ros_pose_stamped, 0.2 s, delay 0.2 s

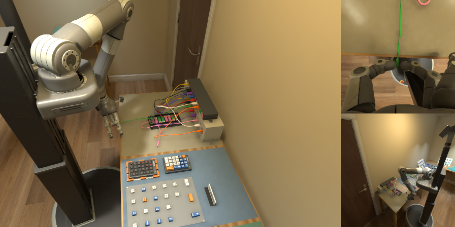R 238 181 823, 29 -9 -95, -20 -98 3, 10, tips 0 -18 158, 30 125 156, 0 15 160, -30 125 157. Base. Camera 149 -727 1716, 33 66 -68, 92 -39 7
pose: {position: {x: 0.2376, y: 0.1806, z: 0.8226}, orientation: {x: 0.984, y: -0.096, z: 0.149, w: 0.032}}
gripper: {position: 0.0095}
thumb: {thumb_x: 0.0000, thumb_y: -0.0176, thumb_z: 0.1577}
index: {index_x: 0.0303, index_y: 0.1248, index_z: 0.1564}
middle: {middle_x: 0.0000, middle_y: 0.0152, middle_z: 0.1601}
ring: {ring_x: -0.0303, ring_y: 0.1249, ring_z: 0.1568}
base: {forward: 0.0000, left: 0.0000, turn_left: 0.000}

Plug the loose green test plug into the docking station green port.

pose: {position: {x: 0.2437, y: 0.1787, z: 0.7996}, orientation: {x: 0.983, y: -0.098, z: 0.152, w: 0.034}}
gripper: {position: 0.0093}
thumb: {thumb_x: 0.0000, thumb_y: -0.0175, thumb_z: 0.1578}
index: {index_x: 0.0303, index_y: 0.1257, index_z: 0.1562}
middle: {middle_x: 0.0000, middle_y: 0.0151, middle_z: 0.1601}
ring: {ring_x: -0.0303, ring_y: 0.1253, ring_z: 0.1564}
base: {forward: 0.0002, left: 0.0000, turn_left: 0.000}
